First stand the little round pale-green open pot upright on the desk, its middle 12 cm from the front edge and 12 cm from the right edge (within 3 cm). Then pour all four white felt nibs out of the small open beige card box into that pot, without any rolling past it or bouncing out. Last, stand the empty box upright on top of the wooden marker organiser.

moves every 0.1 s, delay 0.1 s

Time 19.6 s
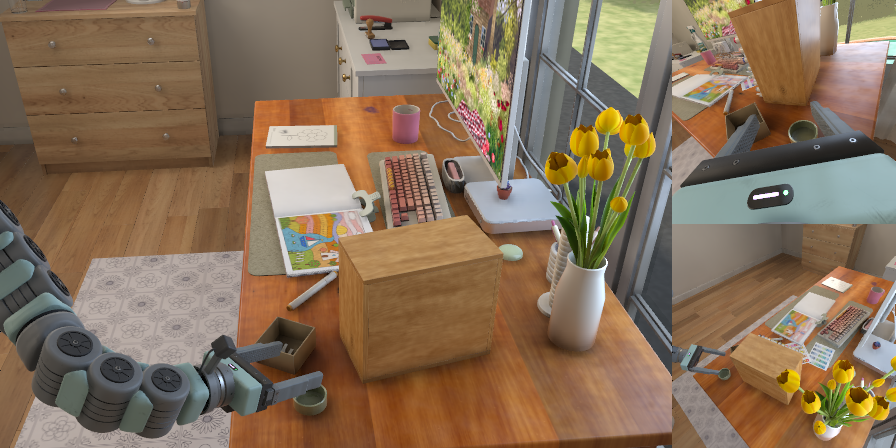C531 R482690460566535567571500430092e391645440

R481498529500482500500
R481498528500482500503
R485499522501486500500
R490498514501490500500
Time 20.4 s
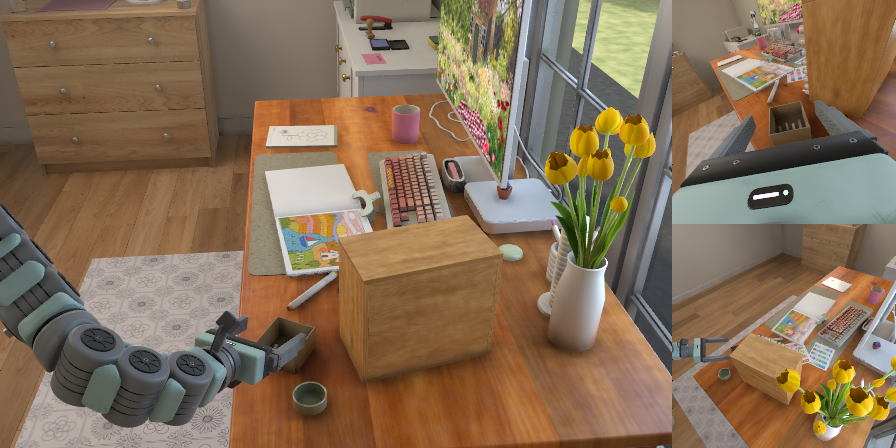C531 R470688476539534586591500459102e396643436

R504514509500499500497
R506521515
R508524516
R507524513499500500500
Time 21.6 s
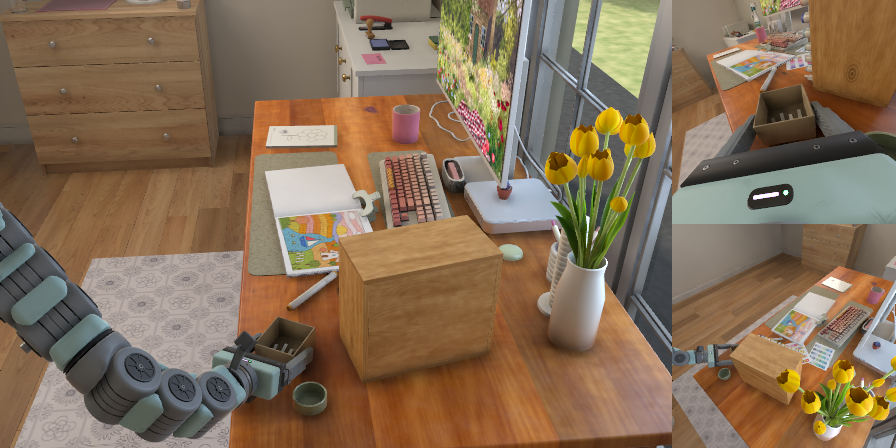C531 R474704484537534586592500460090e406643428

hold
R500500500500500500497
hold
R500500499500500500497
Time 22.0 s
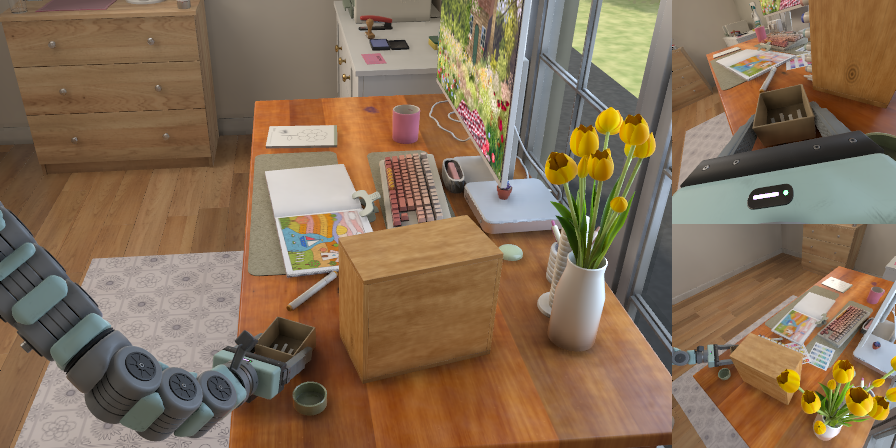C531 R474704484537534586592500460084e405643428

hold
R500500500500500500497
hold
hold
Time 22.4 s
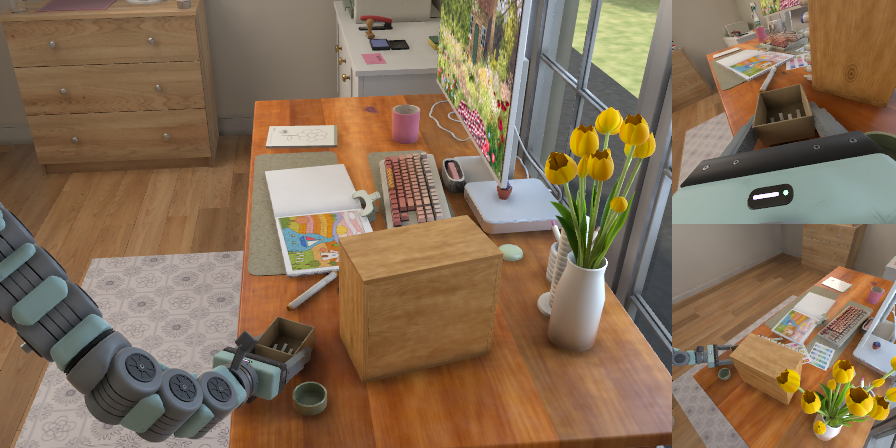C531 R474704484537534586592500460080e406643428

hold
R500489500
R501479498499500499500
R505475491495500496500
R512474477489499492500
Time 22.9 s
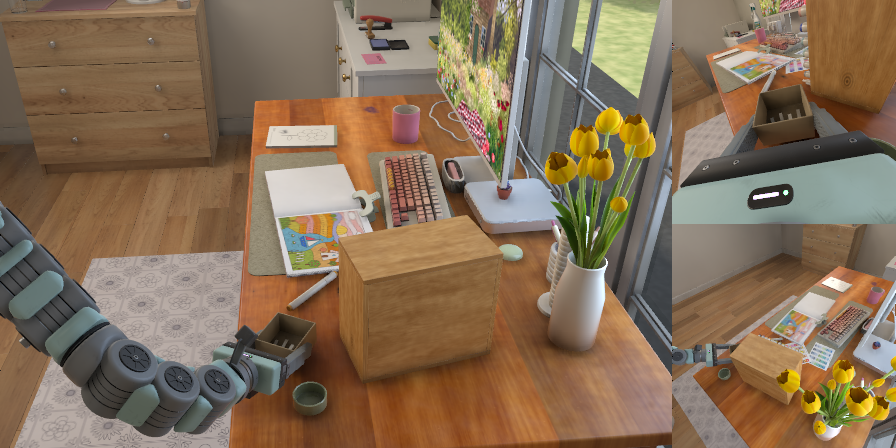C531 R474700483537535586592499460079e403644433

R517479466485498489500
R520487461483497487500
R522490458482497486500e506492484
R521490460482497486500e504492486
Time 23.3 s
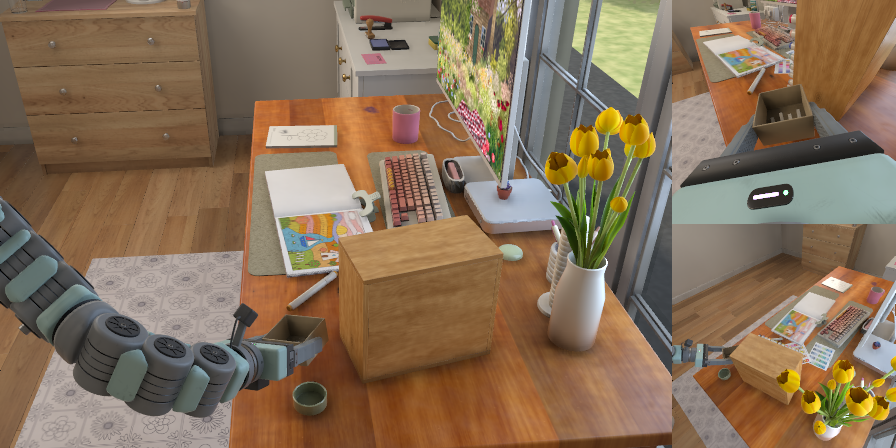C531 R481691470542546578591477465079e403640434

R519491465482497486500e503493490
R518492468482497486500
R515495475483497485500
R512496480484496485500
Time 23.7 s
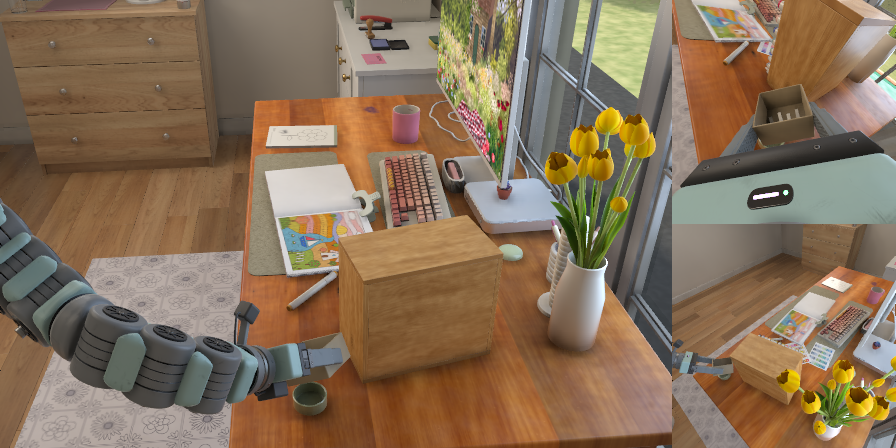C531 R490687454549556567585451479079e405637429

R508498486484495485500
R507499490484494485500
R504501495485494486500
R503502498486494486500
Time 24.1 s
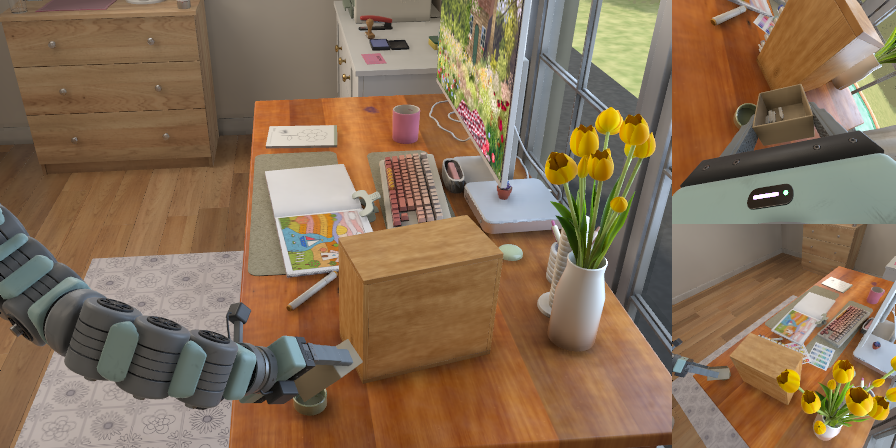C531 R494686448557558557572430500079e403637430

R502502500487493485500
R503501500486493485500
R503500500486493485500
R502501502487493486500
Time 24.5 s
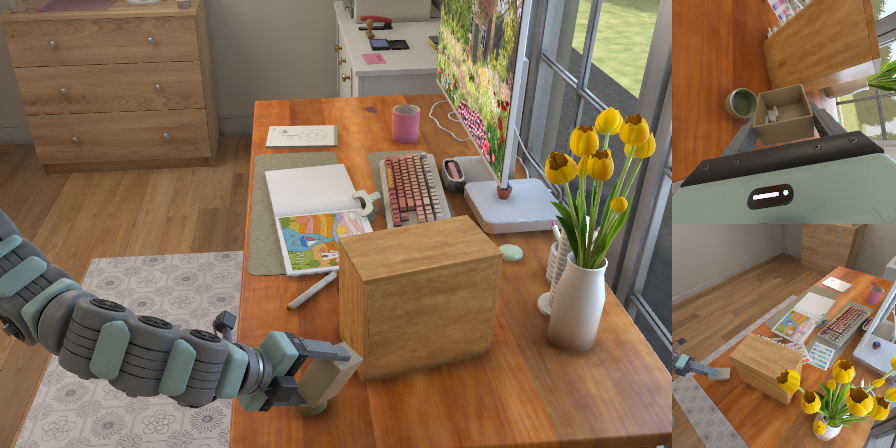C531 R495687447564556552554419522079e398640433

R501502500490495489500
R501501500493497492500
hold
R500500500499500499500
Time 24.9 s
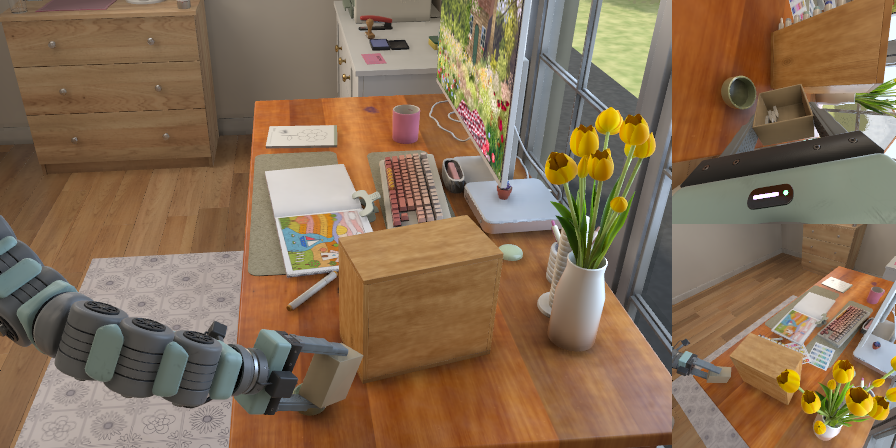C531 R496687447569553549537415538079e395642435

hold
R500500500
R499500501500500499500
R498501501500498495500
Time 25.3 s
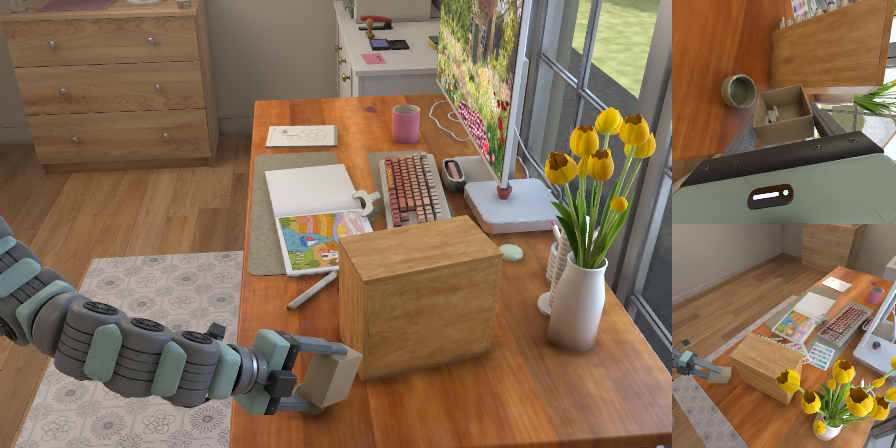C531 R496687447570553549536415539079e395642435

R496501501500497490500
R495501500501497487500
R494502501501497485500
R494501500501497485500
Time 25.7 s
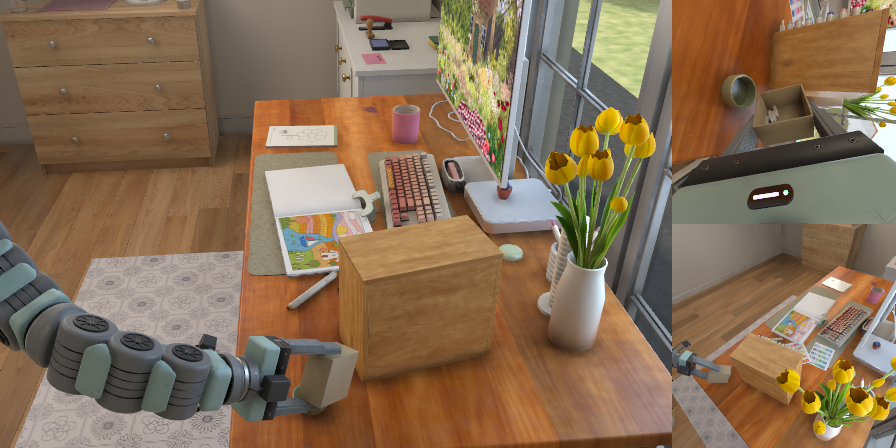C531 R495688448574543552524411540079e392645435

R494500499501497486500
R494501500500498487500
R495500500499498488500
R495500503497498490500
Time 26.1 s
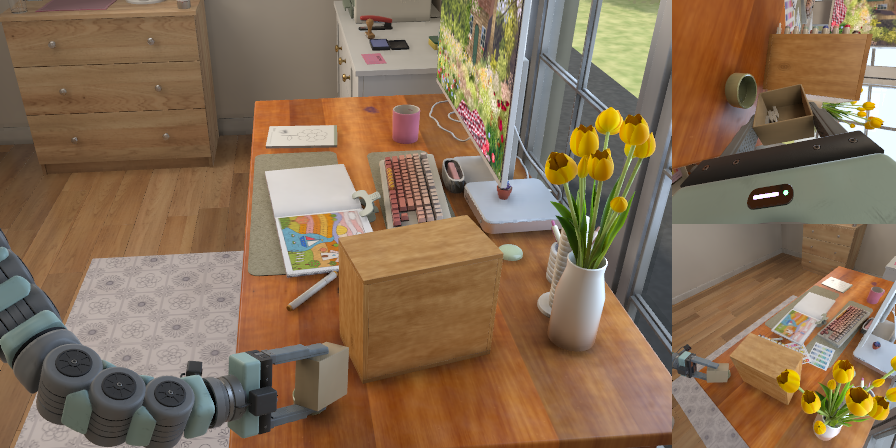C531 R492688448580526555503408539079e389648433

R496499502496498491500
R496500504496498492500
R496500503496498493500
R497499502495498493500
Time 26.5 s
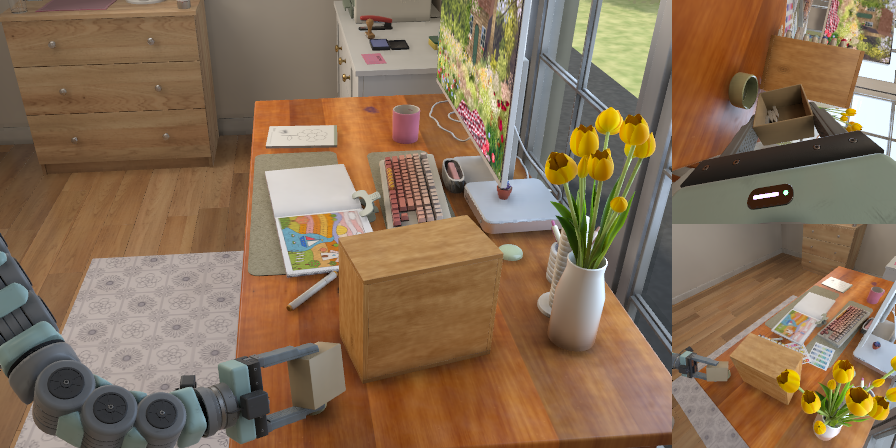C531 R490688449581517556489411543079e388650432

R497500502495499493500
R497500502496499493500
R496501502497499493500
R497501501496499493500
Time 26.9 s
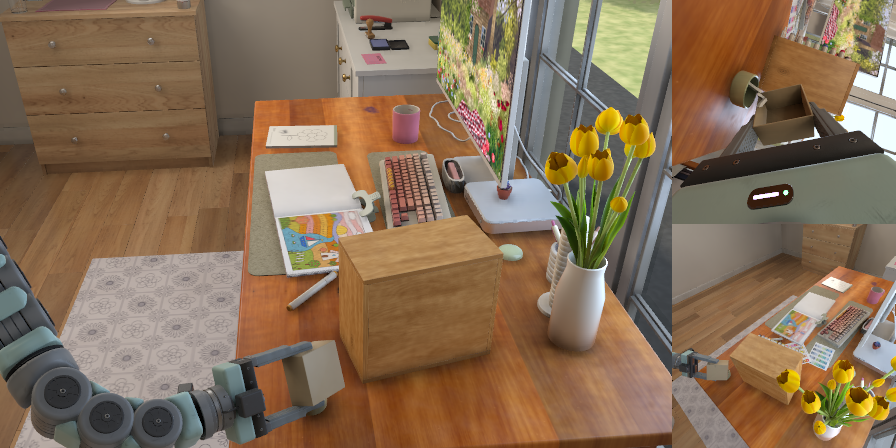C531 R489688450582512557479415549079e387651431

R497500502495499493500
R497499502495499494500
R496500502496499494500
R497500503496499493500
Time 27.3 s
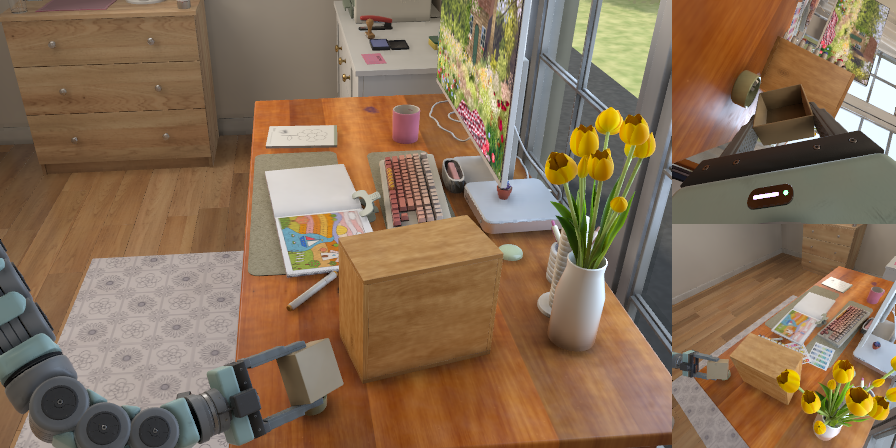C531 R487688451582507557470421554079e387651430

R497500502496500493500
R497500502495500494500
R496501503495500494500
R497501503495500494500
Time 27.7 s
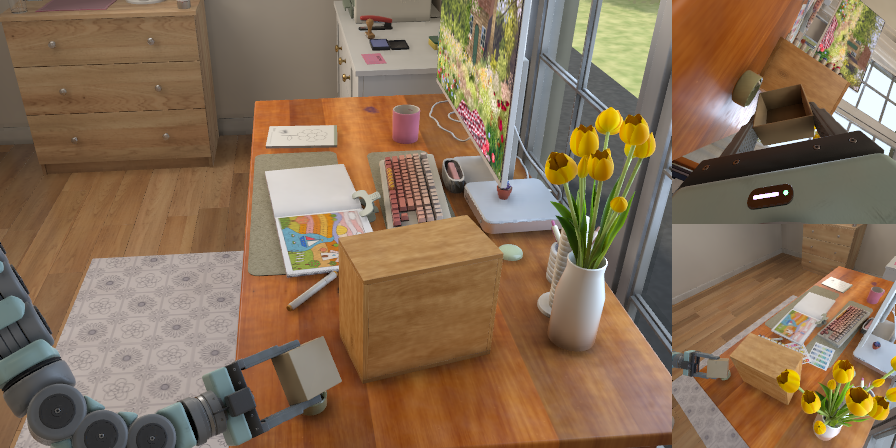C531 R486688452582503557462428559079e386652429

R497501502495500494500
R497501502495499494500
R498501502496499494500
R499501501498500497500
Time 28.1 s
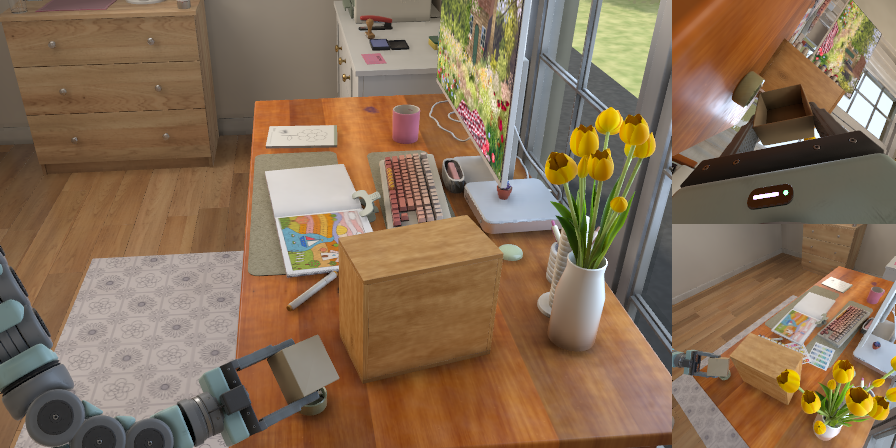C531 R485688453582499557455437563079e387652428

hold
hold
hold
R501493499503500505500
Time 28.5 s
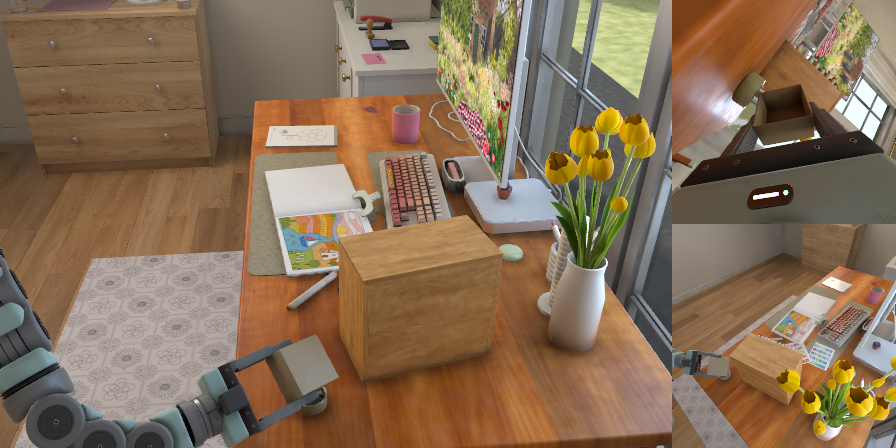C531 R484689453582498557454439565079e387652427

R503486497507500510500
R503481497510501514500
R505475493512502517500
R505473494514503519500
